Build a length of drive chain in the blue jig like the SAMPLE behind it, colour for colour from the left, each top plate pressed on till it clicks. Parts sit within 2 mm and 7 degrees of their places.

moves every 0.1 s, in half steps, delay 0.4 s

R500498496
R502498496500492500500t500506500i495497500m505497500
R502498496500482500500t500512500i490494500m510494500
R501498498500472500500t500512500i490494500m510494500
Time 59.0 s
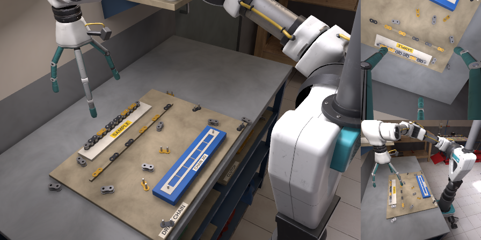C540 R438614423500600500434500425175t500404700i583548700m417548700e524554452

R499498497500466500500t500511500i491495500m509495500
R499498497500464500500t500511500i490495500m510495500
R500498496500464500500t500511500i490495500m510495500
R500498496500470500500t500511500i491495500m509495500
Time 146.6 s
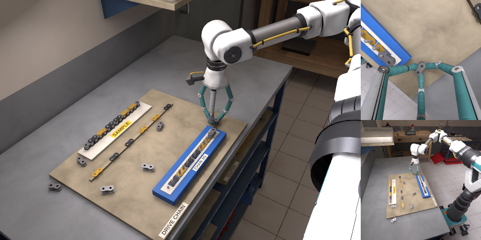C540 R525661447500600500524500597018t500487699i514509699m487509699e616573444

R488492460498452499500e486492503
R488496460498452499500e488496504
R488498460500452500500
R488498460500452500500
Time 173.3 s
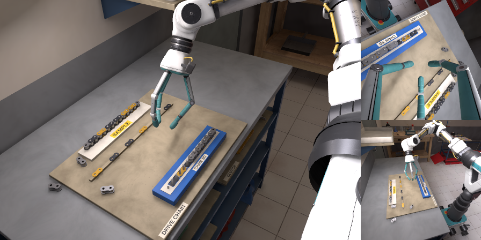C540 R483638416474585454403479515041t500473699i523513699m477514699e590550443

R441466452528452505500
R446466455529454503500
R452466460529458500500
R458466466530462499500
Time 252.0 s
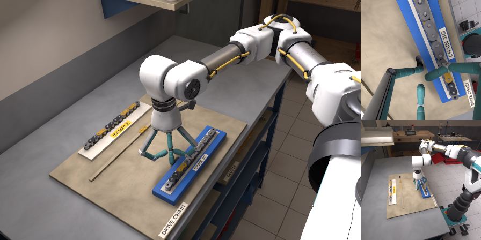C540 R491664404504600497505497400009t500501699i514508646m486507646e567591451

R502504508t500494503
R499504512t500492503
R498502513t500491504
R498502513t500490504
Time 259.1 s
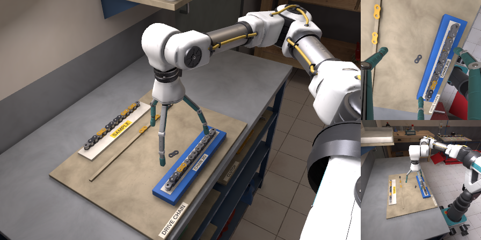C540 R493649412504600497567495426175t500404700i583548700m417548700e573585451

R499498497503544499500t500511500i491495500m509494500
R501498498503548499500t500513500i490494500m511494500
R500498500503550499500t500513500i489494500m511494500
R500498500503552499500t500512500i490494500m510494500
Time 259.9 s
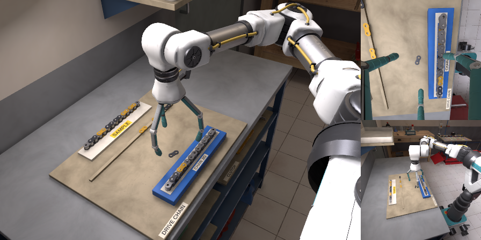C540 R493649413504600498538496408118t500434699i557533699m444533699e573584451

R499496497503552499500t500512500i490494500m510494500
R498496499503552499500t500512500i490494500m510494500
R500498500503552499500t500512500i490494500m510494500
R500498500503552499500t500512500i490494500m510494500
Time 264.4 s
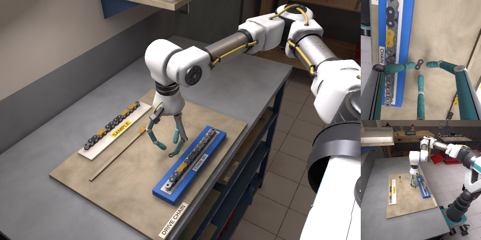C540 R491659415501600500441501581032t500478699i519511699m480511699e575585451

R501520498t500504500m504498500
R499512497t500504500i496498500m504498500e504502501
Rt500504500i496498500m504498500
Rt500500501i497498500m504498500
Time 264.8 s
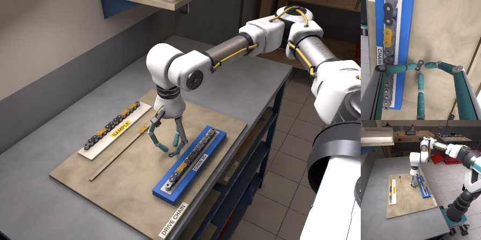C540 R491662415500600500441500581023t500482699i516509699m484509699e575586451

Rt500498500i496498500m504498500
R501502496i496497500m505497500
hold
Ri496497500m505497500
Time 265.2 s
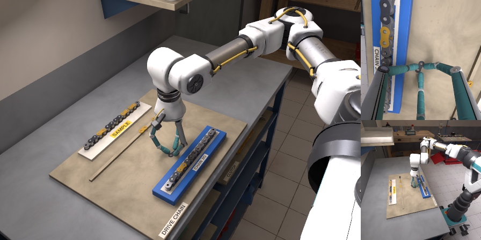C540 R491664415500600501441500581014t500487699i511507699m487507699e575587451

Rt500499500i496497500m506497499
Ri496497500
R502502494i496497500m506497499
R502490494i500499500m505497500
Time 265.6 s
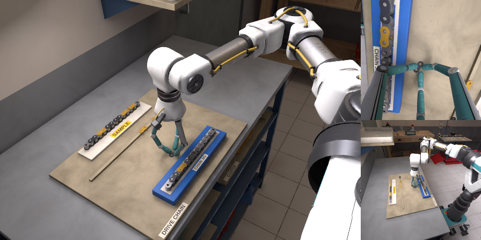C540 R491664416500600501441499581012t500484699i508505699m488506700e575587451

R506476492499496502500t500499500i501500500m504498500
R513450482500486500500i499499499m501499499
R519428469500476500500t500504499i492496497m505497497
R528428456500466500500
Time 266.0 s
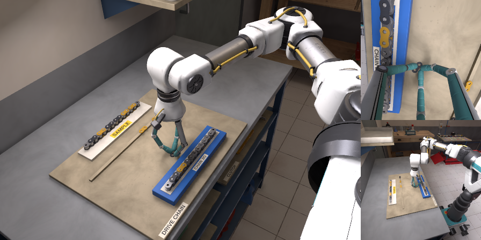C540 R491664415500600501441499581007t500483699i504503700m493504700e575587451

R535442446500460500500t500503500i498499500m504499500
R538466441498458499500t500502501
R537482443499460497500t500502501e506488499
R530496453499464497500t500503501
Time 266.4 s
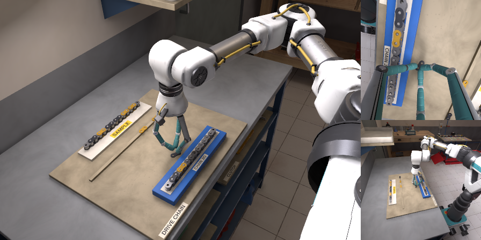C540 R493657413499600500435499576004t500485699i504501699m494502699e576584451

R522500464501472498500t500504500
R513500477500482500500t500505500
Rt500505500
Rt500505500
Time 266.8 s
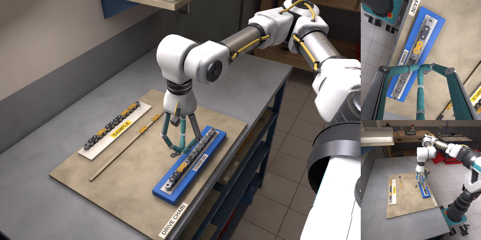C540 R499652404500600500420500559002t500488699i505501700m495502700e577582451

Rt500502499i496499499
Rt500505498i491496497m508496497
Rt500505498m508495497
Ri492496497
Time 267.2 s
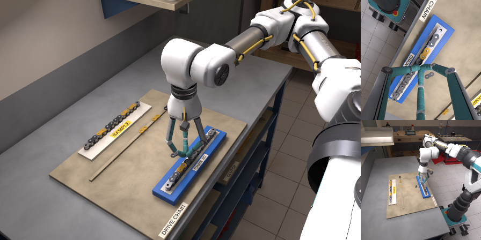C540 R501652401500600500414500551000t500492700i505502700m495503700e577581451

R498498503500506500500t500502499i496498498m504498498
R494498508500514500500t500496500i503502499m497502499
R488498521500526500500t500492500i508505499m492505499
R480498532500534500500
R474500541500542500500
R473502547500544500500
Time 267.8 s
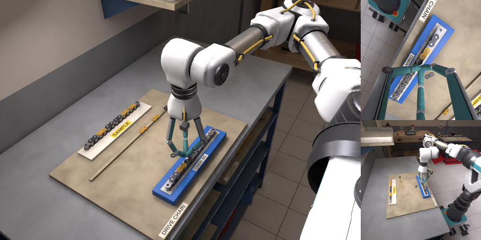C540 R501652401500600500415500552000t500493700i505502700m495502700e577581451

R473512547500546500500i501501500
R474522545503544499500
R478528536503538499500
R485526526502530501500
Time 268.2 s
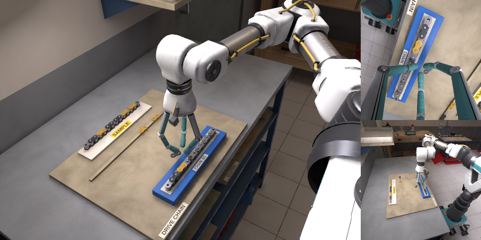C540 R497652406500600499426501567016t500485700i512507699m487507699e577581451

R491518513
R497508505
R498502499500504500500e503496499
hold
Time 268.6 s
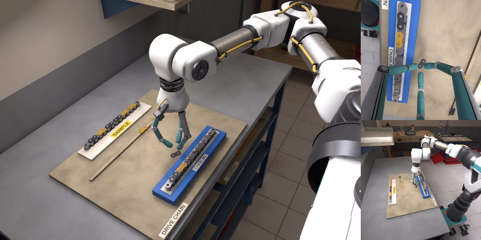C540 R493656414501600500443501582017t500485700i513507699m487507699e577583451

hold
hold
R502508497
R502518497502500501500
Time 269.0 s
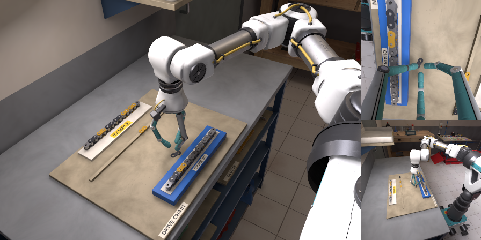C540 R493658415500600500448500586017t500485700i513507699m487507699e577584451

R503526495
R503528495
R501524496
R501518496
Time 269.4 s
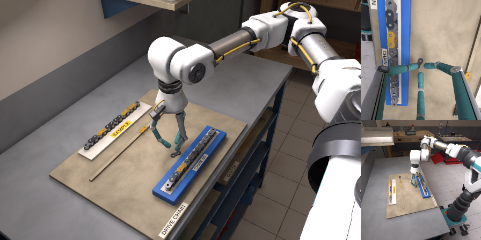C540 R493658415500600500449500586017t500485700i513507699m487507699e576583451

R501514498
R501510498
R501506498
hold
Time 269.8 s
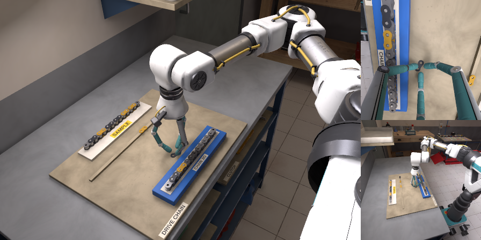C540 R493663415500600500449500586017t500485700i513507699m487507699e577586451

hold
Rt500503500i498499500m502499500
Rt500505500i496498500m504498500
hold
Rt500506500i496497500m504498500
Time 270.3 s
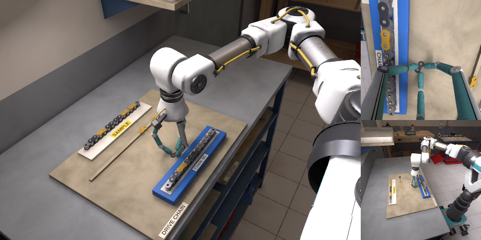C540 R493664415500600500448500586017t500485699i513507699m487507699e577587451

Rt500500499i496497500m504497500
Rt500502499i499499499m501499499
Rt500506498i494496497m506496497
Ri494497497m506497497
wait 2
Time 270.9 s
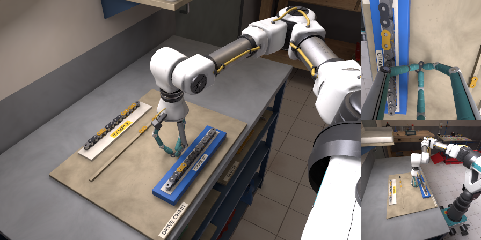C540 R493664415500600500449500586010t500488700i510506700m490505700e577587451

R501500498
R501498498
R501494498
R502490497
R501486496
R501480496
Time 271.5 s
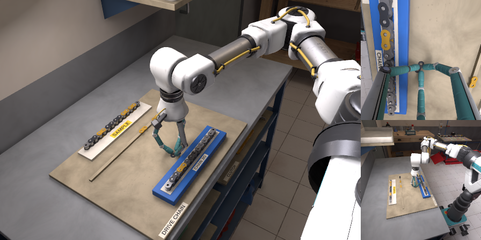C540 R493664415500600500448500586009t500490699i509506699m491506699e577587451

R499478497i500498500m504496499
R499478497
hold
hold
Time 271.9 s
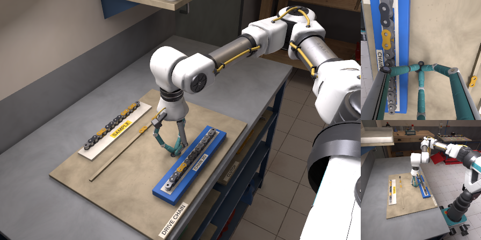C540 R493663415500600500449500586005t500490699i505504698m492506699e577586451

hold
hold
hold
hold
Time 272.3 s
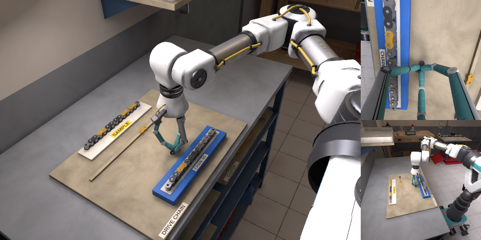C540 R493661415500600500449500586004t500490699i505503697m493507699e577585451

R506484492500492500500
R513470482497482501500
R524454465496470502500
R534446451494460501500
R541456441494452501500
R542472439494450501500e524488500
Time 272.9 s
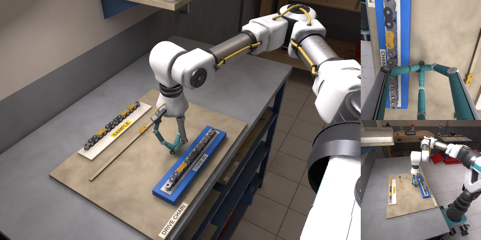C540 R493660415500600500448500585004t500490699i505503697m493507699e577585451

R536488447493456503500i499500500m504495498
R527498461496466502500
R517502475497478501500
hold
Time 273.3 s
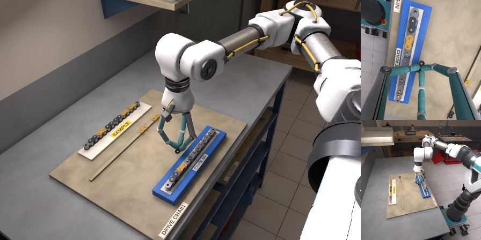C540 R497653408499600498432501574004t500490699i505503697m493507699e579583451

hold
hold
hold
hold
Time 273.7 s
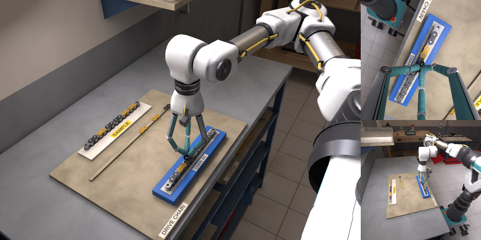C540 R502652402499600495419502558003t500490699i504502698m493507699e582582451

R501498496501502503500
R501500496
R502504497
R502506497
R501508498
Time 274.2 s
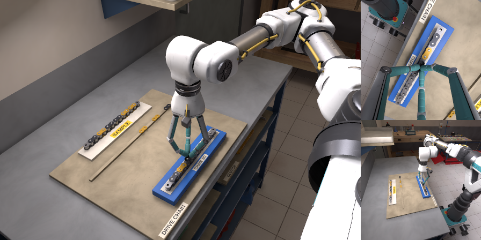C540 R503652401499600495417502556003t500490699i504502698m493507699e582582451

R499508497502500501500
hold
hold
hold
